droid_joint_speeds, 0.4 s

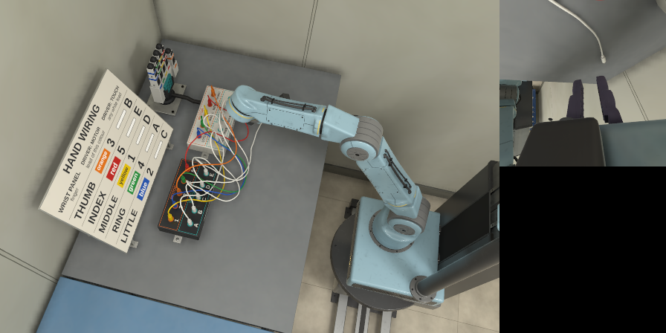R joints 9 31 5 65 -70 121 -90, 572 -144 115, -26 -41 -87, 70 -70 12, 19. Torso joints 236. Base. Camera 468 594 1296, 9 -43 -90, -97 -23 1

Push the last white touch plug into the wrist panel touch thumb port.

[0.11, 0.13, -0.16, 0.21, -0.41, -0.13, -0.36, 0.73, 0.003, 0.000, 0.000, 0.000]
